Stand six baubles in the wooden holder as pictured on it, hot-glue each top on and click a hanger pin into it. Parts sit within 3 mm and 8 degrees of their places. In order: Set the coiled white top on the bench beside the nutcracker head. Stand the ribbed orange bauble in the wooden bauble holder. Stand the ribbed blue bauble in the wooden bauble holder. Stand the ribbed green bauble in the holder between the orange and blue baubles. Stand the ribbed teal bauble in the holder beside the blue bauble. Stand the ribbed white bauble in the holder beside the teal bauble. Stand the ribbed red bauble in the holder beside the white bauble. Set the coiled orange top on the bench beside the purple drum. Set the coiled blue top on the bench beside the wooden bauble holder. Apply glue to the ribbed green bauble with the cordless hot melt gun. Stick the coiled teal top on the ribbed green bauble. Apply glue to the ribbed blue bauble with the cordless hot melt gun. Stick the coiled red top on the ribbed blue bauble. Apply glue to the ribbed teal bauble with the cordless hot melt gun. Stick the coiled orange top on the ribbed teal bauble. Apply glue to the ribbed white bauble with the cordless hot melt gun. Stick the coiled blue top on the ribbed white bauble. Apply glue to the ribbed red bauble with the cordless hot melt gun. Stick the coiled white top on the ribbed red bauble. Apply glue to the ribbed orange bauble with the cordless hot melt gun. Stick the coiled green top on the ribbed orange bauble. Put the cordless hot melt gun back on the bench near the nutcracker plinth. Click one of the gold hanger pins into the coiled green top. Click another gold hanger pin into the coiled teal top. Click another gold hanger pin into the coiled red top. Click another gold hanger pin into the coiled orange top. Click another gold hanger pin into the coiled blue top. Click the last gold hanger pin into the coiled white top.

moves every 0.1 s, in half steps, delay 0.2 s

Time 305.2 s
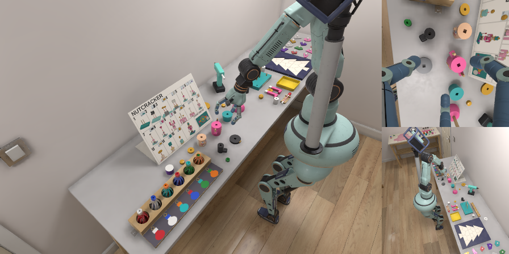C545 R534693470467594497460489591088t500448647i545526647m455526647e616573479

R505448612502492521500
R509456614503492523500
R513462619503494523500
R519470621503494523500
R522478621503492523500
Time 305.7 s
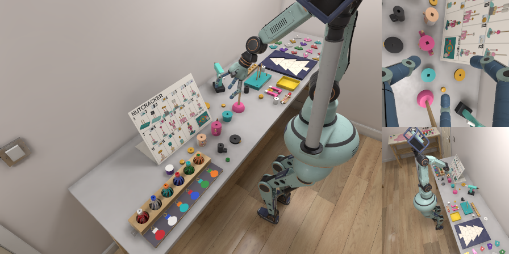C545 R535678501448585494458480589088t500448647i545526647m455526647e631571479

R527488623501492524500
R530494624501494524500
R533502622502494521500
R536508619502494521500
R536518619500494522500
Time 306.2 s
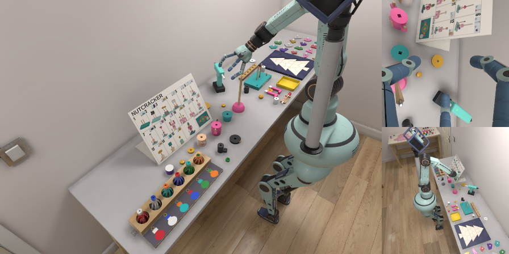C545 R540673530433573491458472586088t500448647i545526647m454526647e625572486

R531528619501494524500
R524544613503494523500
R517560608502494521500
R507578597500494522500
R500590583500494522500
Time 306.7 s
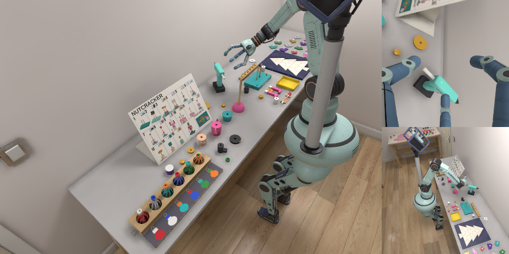C545 R548677563419558486459463583088t500448647i545526647m454526647e618583514

R492594564500496522500
R489590548501496520500
R487572531500496513500
R489552519500498509500
R495526507
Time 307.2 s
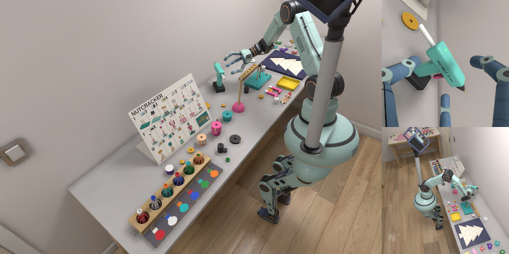C545 R548701587410538480462454581088t500448647i545526647m454526647e615609545

R498508501
hold
hold
R470502493
R441502485
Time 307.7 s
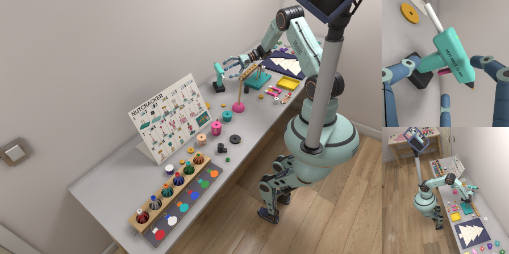C545 R547708589409535479464453580088t500448647i545526647m454526647e614617550

R436502485
R451498487
R474498493
hold
hold
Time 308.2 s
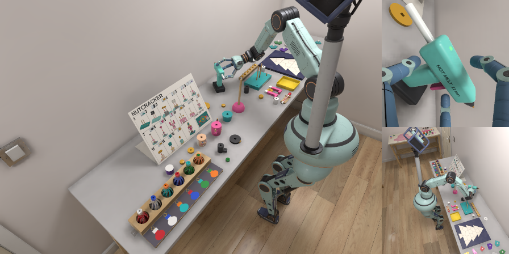C545 R535708586409535479463453580088t500448647i545526647m454526647e607618547

R500500500t500505500i496498500m504498500
hold
Rt500505500i496498500m504498500
Rt500505500i496498500m504497500
Rt500505500i496497500m504497500
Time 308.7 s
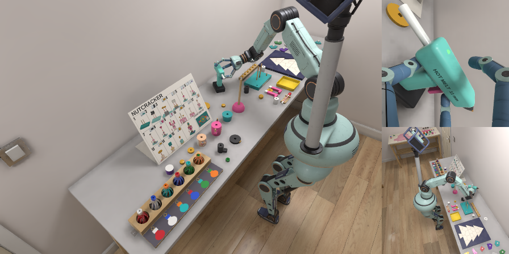C545 R534708586409535479464453580081t500452647i542524647m457525647e607618547

Rt500505500i496497500m504497500
Rt500505500i496497500m504498500
Rt500505500i496498500m505498500
Rt500506500i495498500m505498500
Rt500506500i495498500m501500500
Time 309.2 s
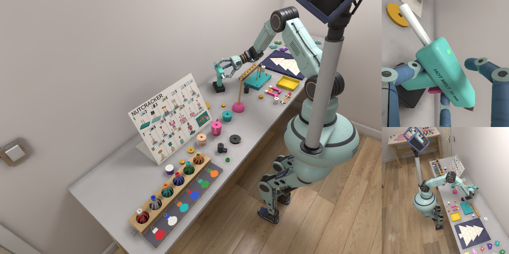C545 R534708586409535479464453580069t500458647i537521647m462521647e607618547

Rt500500499i496498500
Rt500503499i498498499m504497499
Rt500507498i494496498m509494498
Rt500511498i490495497m512493497
Rm510493498
Ri491494498
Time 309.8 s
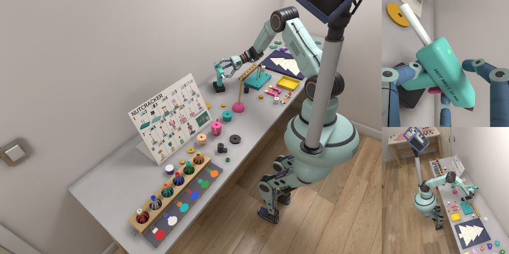C545 R534708586409535479464453580064t500460647i534519646m465521647e607618547

hold
Rm508495498
hold
R499496498
R497470495
R494440488495498498500t500508498i493493498m507496498
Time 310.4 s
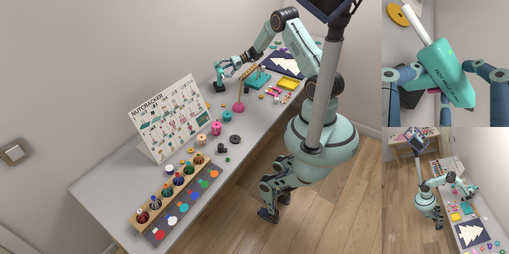C545 R534708586409535479464453580061t500462647i533520646m467520646e607618547

R487416466488494495500i496495498m508497498
R480404443484490490500t500507498i497496499
R475404430480488488500
R475406421479488486500m508496498
R478412413478488487500i496497499
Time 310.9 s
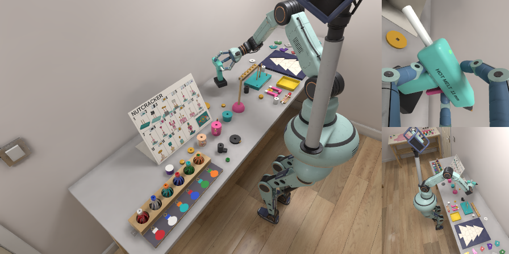C545 R531689577412537472458462582059t500462646i531517646m466520646e607606539

R479420405478486489500
R479432401478486489500
R480442396478486489500
R482452390478488489500i495497499m507494499
R484460385478488487500
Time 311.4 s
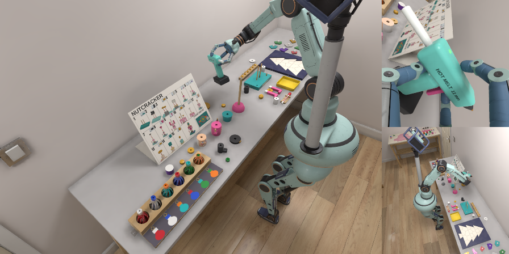C545 R525668551421540455445484582059t500462646i531517646m466520646e607590521

R484470380478486487500
R483478378478486487500
R482490381480488488500
R482498381480488488500
R481508379478486487500
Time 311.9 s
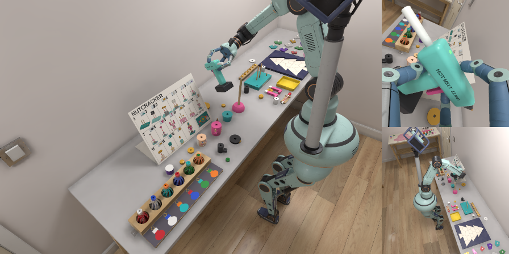C545 R521660518432539438436507576059t500462646i531518646m466520647e608582506

R479514380478486487500
R479522383478488487500
R480528382478488487500
R481530384478488487500
R479532385478488489500
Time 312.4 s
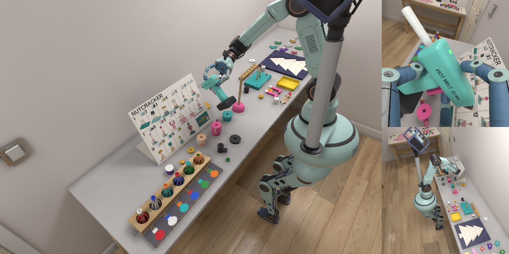C545 R516663485444533424430530565059t500463646i531518646m466520647e604581498

R479534385478488487500
R479536383478488487500t500506499m507493497
R479540383478488487500
R479546385478488487500
R481556393479488486500
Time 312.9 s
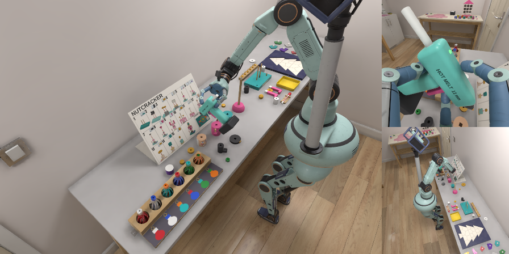C545 R511672452457523413428550549059t500463646i531518646m467520646e590587494

R484564398479488486500
R485566413481490489500
R490562431484492490500
R494554458490496494500
R497542486
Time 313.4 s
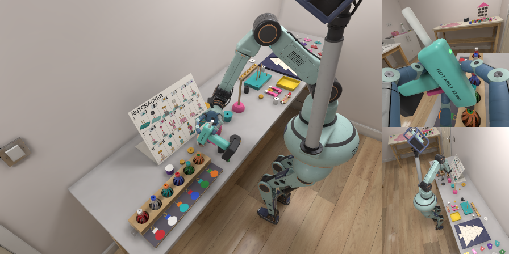C545 R508685427468512406430564532058t500463646i531518646m467520646e570602486

R500524500
hold
hold
R501498502499500498500t500505499i495497498m505492499
hold
Rt500508498i492496497m508491498
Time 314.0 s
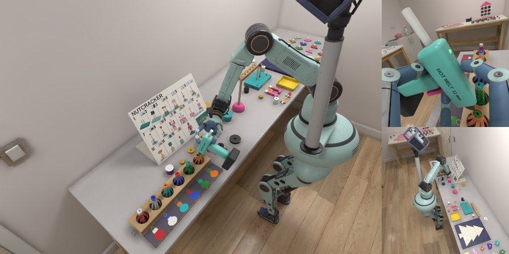C545 R507695421470509405431567528058t500463646i531518646m467520646e563610483

Rt500514496i483490494m516486495
Rt500519494i478487491m522483491
hold
Ri478485490m519487492
R500498500497500499500i478484490m517489493
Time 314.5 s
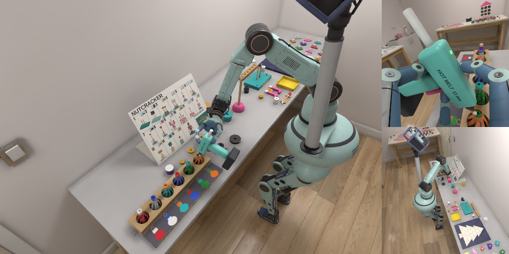C545 R507695421470509405431567528054t500466646i530519646m470517645e563610483

hold
R500500500499500498500
Rt500514496i482485492m515491495
R500496500t500510497i487487494m511494497
R499490503t500508498i490489496m508496498
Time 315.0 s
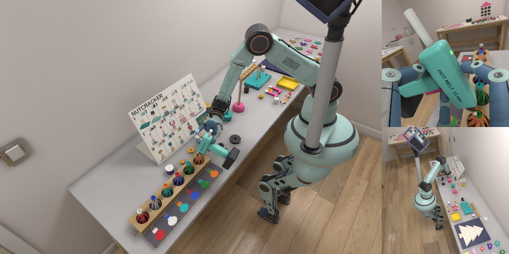C545 R507695421470508405431567527052t500466646i530519646m470516645e563611483

R504476516503502501500t500506499i491490497m505497499
R507462537506504504500t500505499i492492497m504496499
R517458572511508508500t500505499i493493498m504495499
R522462605515512512500t500505499i493494498m504494499
R525466624522516516500t500505499i494495498m504494499
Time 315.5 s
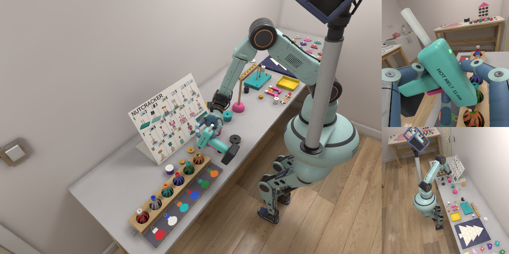C545 R507690425468510406431565530056t500464646i532517646m469520646e566606485

R526470626522516516500t500504499i494496498
R528474625522516516500m504494499
R527480628522516516500i495497499m504494499
R529484631524516517500
R530490629524514517500
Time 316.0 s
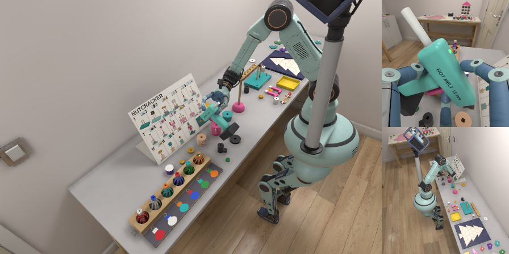C545 R514681461452522415428545553058t500463646i532517646m467520647e583593498

R529496627522514516500m504494498
R528500629522516516500t500504499i496498499
R528502629522516516500
R528506629522516518500
R528510629522516518500
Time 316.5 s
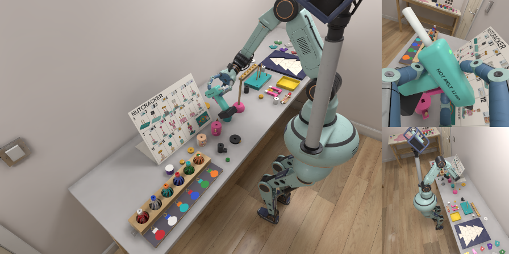C545 R520680493437529428431523569059t500463646i531517646m466520646e596589508

R526512630524516517500
R524516627522516516500
R523520630522518518500
R521526629522518518500
R520530627522518516500
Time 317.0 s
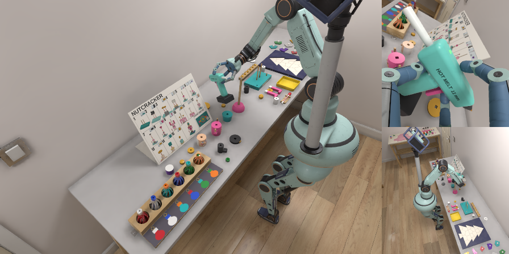C545 R528683531422531446442494581059t500462646i530517646m465519646e602592520

R517534626522518516500
R516538624524516517500
R516548624524516517500
R517554617522518518500
R514558598520516517500
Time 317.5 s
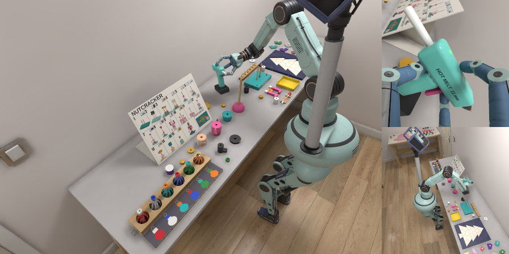C545 R532692566410527464457468584059t500462646i530517646m464518646e605604537

R512556572515514512500i499499500m507497499
R507550539510508506500
R503540514
R498522501
Rm507494498
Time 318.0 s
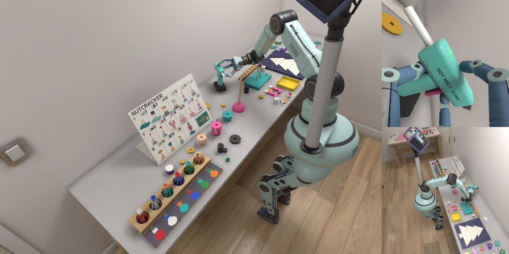C545 R535707586405521477470452582059t500462647i530517646m464519646e608622550

hold
Ri496500499m504493499
R497504499500502500500t500504499i497500499m503495499
R497502499t500501500i499500500m501498500
R498500501t500499500i501500500m499501500
R500500500t500497500i503501500m497501500
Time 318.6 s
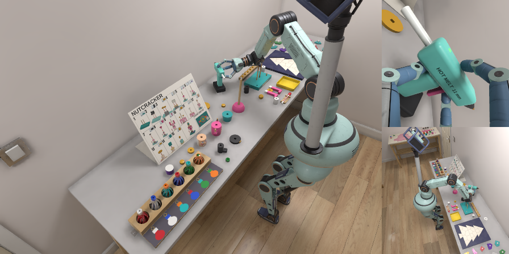C545 R535708586405520478471452583059t500462646i532517646m467521646e607624551

Rt500495500i505503500m496501500
R502500499t500486500i512508501m488505500
Rt500487500i511508501m487505500
R503500501t500492500m493503500
hold
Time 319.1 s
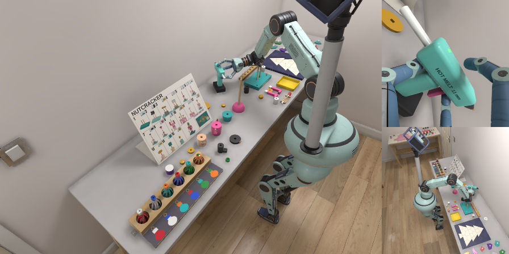C545 R535708586405520478471452583079t500452647i540522647m458525647e607624551

Rm501499500
hold
R503500501
R525504505
R548508511
R559506515
R556502512
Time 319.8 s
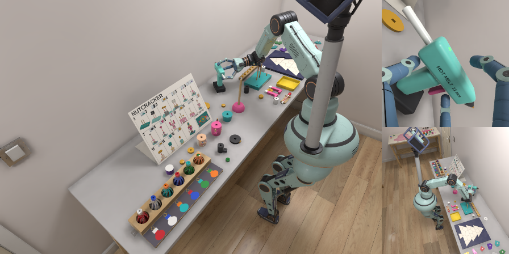C545 R537708587405520478471452583089t500447647i545526647m454526647e609624552

R533500508
hold
R500500500
hold
R500496500499498498500t500506500i495498500m505497500
